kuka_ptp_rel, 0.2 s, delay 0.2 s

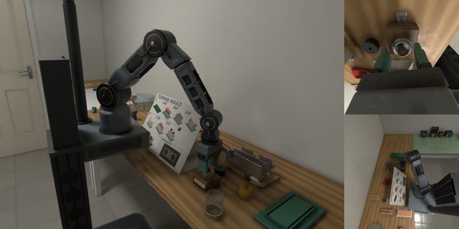R joints 56 41 107 0 32 -160, 308 -371 909, 0 -1 -100, -97 -24 0, 56. Torso joints 583. Base. Camera -201 -940 1364, 49 82 -31, 86 -51 2

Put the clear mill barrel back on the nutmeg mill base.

PTP_REL {A1 3.98, A2 0.77, A3 -4.25, A4 0.02, A5 3.43, A6 -1.73}
GRIP(77.7)
